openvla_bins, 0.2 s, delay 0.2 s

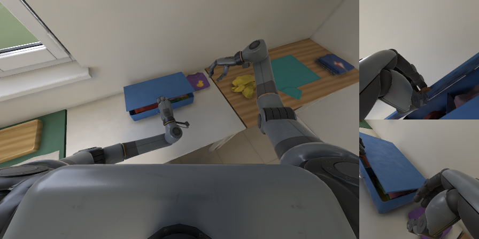R 204 -248 695, -25 56 79, -82 -55 13, 33, tips 17 22 123, 26 71 125, 6 72 125, -15 72 121. L -89 -106 706, -30 -44 85, 18 84 50, 4, tips 17 -34 123, 24 -54 124, 6 -54 123, -13 -57 120. Base. Head 0 63. Camera 715, 0 -45 -89

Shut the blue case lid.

128 128 128 128 128 128 87 128 128 128 128 128 128 128 128 128 128 128 128 128 131 132 128 126 129 0 128 128 128 128 128 128 128 128 128 128 128 128 128 128 128 128 128
